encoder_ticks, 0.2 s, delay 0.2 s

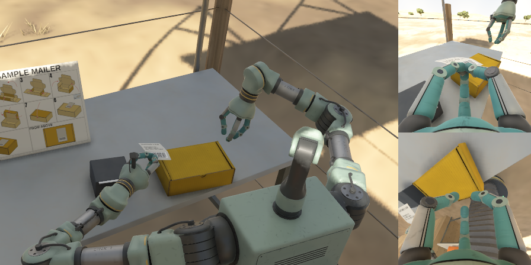R joints 90 35 -77 82 -118 112 -16, 567 -159 178, -1 27 -96, -89 -45 -12, 28, tips 0 -21 147, 19 11 147, -19 11 147. L joints 49 64 -68 123 -40 -8 -126, 520 140 181, 65 -76 -3, -63 -56 54, 0, tips 0 7 145, 6 -2 145, -6 -4 147. Torso joints 311. Base. Camera -630 634 1291, 69 -39 -62, -40 -91 12
3078,2442,1174,2975,711,3327,1865,28,0,-21,147,19,11,147,-19,11,147,2605,2778,1273,3445,1589,1960,614,0,0,7,145,6,-2,145,-6,-4,147,311,0,0,2048

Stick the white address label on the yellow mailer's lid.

3080,2339,1195,2685,769,3287,1685,15,0,-15,147,14,8,147,-14,8,147,2944,2618,939,3477,2022,1677,509,0,0,-1,140,-6,4,137,7,5,138,311,0,0,2048
